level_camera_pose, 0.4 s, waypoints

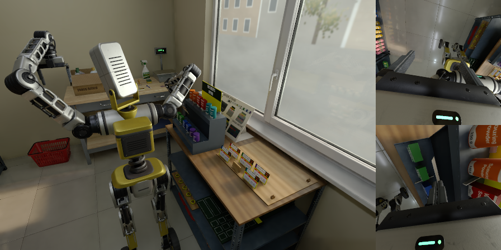R -48 610 1471, 43 88 18, 81 -47 36, 0. L -684 290 1025, 0 100 0, 91 0 43, 110. Base. Camera 874, 0 48 88, 100 0 0
R488652618543588518581453536000 L329573506500600500591500543110 B500500500

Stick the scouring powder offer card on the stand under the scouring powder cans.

R486655628554581523575441532000 B499500500
